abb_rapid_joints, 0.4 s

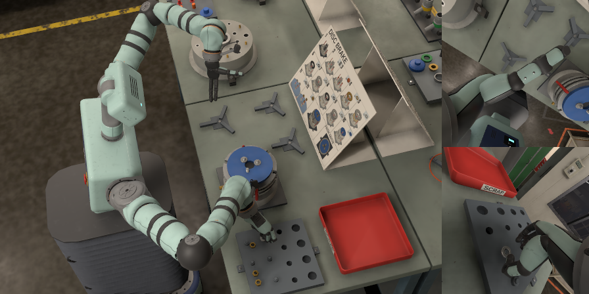R joints 114 89 -107 130 -148 108 -88, 455 -346 929, 0 0 -100, 50 -87 0, 18, tips 13 18 90, 14 61 92, 5 37 62. L joints 113 78 -74 108 -71 100 -69, 419 111 1112, -21 -89 -41, 9 -44 89, 71, tips 101 -4 42, 19 -89 104, 4 -85 108. Torso joints 181. Base. Camera 246 -1158 2545, 8 59 -80, 97 -23 -7
T_ROB_R: MoveAbsJ [113.9,88.6,-107.5,130.2,-148.2,108.0,-88.4], vmax, fine, tool0;
T_ROB_R: g_MoveTo 18.5;
T_ROB_R: Set_thumb [13.4,17.9,90.3];
T_ROB_R: Set_index [13.9,61.1,91.7];
T_ROB_R: Set_middle [5.4,36.9,62.2];
T_ROB_L: MoveAbsJ [113.0,78.1,-74.2,108.5,-71.2,99.7,-69.2], vmax, fine, tool0;
T_ROB_L: g_MoveTo 71.2;
T_ROB_L: Set_thumb [100.8,-3.5,42.3];
T_ROB_L: Set_index [19.2,-89.4,104.0];
T_ROB_L: Set_middle [3.9,-85.4,107.8];
Set_torso [181.4];
Set_base [0.0,0.0,0.0];

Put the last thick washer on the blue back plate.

T_ROB_R: MoveAbsJ [111.0,87.6,-108.0,130.3,-150.0,106.2,-85.3], vmax, fine, tool0;
T_ROB_R: g_MoveTo 13.5;
T_ROB_R: Set_thumb [14.0,21.2,90.3];
T_ROB_R: Set_index [13.9,58.6,90.7];
T_ROB_R: Set_middle [5.4,36.9,62.4];
T_ROB_L: g_MoveTo 71.5;
T_ROB_L: Set_thumb [101.0,-3.7,42.1];
T_ROB_L: Set_index [19.1,-89.9,104.0];
T_ROB_L: Set_middle [3.8,-86.2,107.1];
Set_base [-0.2,0.0,0.0];
